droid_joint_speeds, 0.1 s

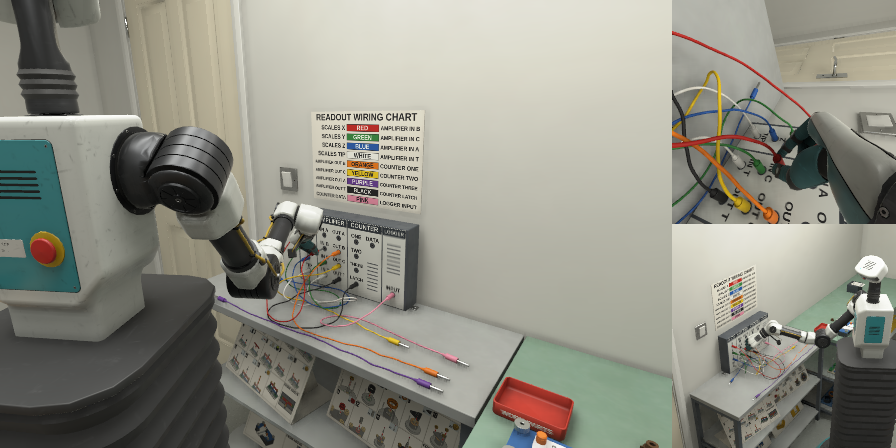R joints 36 0 71 17 -55 -78, 691 -213 148, 59 -34 -73, 51 86 0, 2, tips 14 34 125, 16 58 126, 7 45 64, -10 43 56, -22 42 51. Torso joints 421. Base. Camera -527 -467 595, 95 14 -28, 14 -99 -2

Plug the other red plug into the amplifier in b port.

[0.11, 0.03, -0.16, 0.05, 0.05, -0.03, 1.00, 0.000, 0.000, 0.000, 0.000, 0.000, 0.000, 0.000, 0.000, 0.000, 0.000, 0.000, 0.000, 0.000, 0.000, 0.000, 0.000, 0.000, 0.000, 0.00]
